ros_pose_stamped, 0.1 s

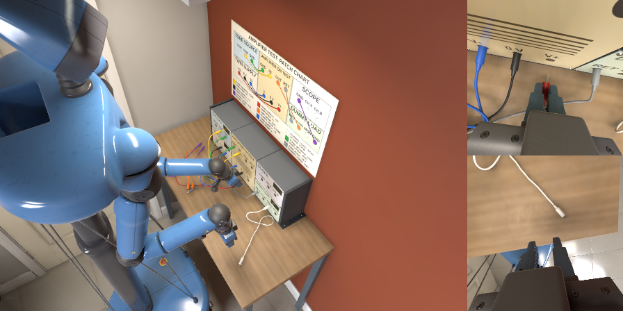R 314 -260 152, 14 0 -99, 0 -100 0, 26. L 532 15 65, 49 1 -87, 1 -100 0, 11. Base. Camera 22 -781 1318, 35 57 -74, 85 -52 0
right_pose: {position: {x: 0.3139, y: -0.2600, z: 0.1515}, orientation: {x: -0.998, y: 0.002, z: -0.070, w: 0.001}}
right_gripper: {position: 0.0257}
left_pose: {position: {x: 0.5315, y: 0.0154, z: 0.0655}, orientation: {x: -0.967, y: -0.005, z: -0.255, w: 0.003}}
left_gripper: {position: 0.0106}
base: {forward: 0.0000, left: 0.0000, turn_left: 0.000}

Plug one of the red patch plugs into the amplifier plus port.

right_pose: {position: {x: 0.3134, y: -0.2601, z: 0.1517}, orientation: {x: -0.998, y: 0.002, z: -0.071, w: 0.001}}
left_pose: {position: {x: 0.5303, y: 0.0149, z: 0.0619}, orientation: {x: -0.967, y: -0.004, z: -0.256, w: 0.002}}
left_gripper: {position: 0.0003}
base: {forward: 0.0000, left: 0.0001, turn_left: 0.000}
